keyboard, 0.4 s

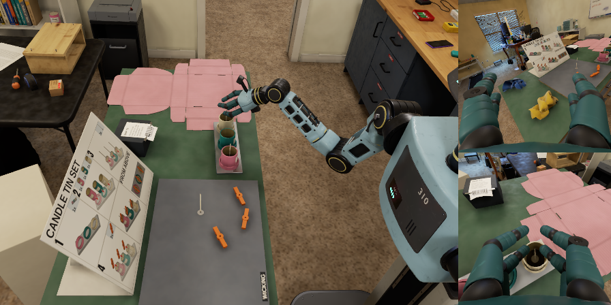R 24 796 1055, -76 56 32, 38 -1 93, 16, tips 19 -16 131, 19 16 131, -19 16 131, -19 -16 131. L 171 634 176, -83 16 53, 55 25 80, 112, tips 19 66 131, 19 -66 131, -19 -66 131, -19 66 131. Base. Camera 920, 3 70 71, 100 -5 0

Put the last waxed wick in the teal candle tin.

R> a13 r36 s66 q2
